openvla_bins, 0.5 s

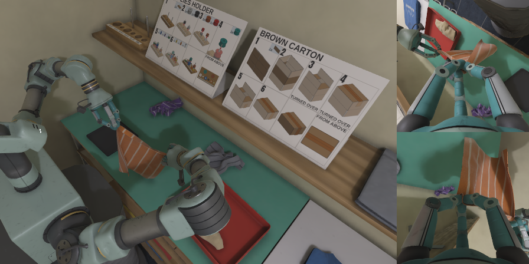R -119 94 1028, -46 0 89, -79 -46 -41, 0, tips 0 -8 143, 7 4 143, -5 1 142. L -319 -26 981, 42 83 35, -90 44 4, 1, tips 0 7 147, 8 3 148, 6 -8 144. Base. Camera 1043, 6 -70 -71

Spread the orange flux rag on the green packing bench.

132 101 113 99 124 87 31 128 128 128 128 128 128 128 128 128 114 129 152 158 122 119 74 128 128 128 128 128 128 128 128 128 128 128 128
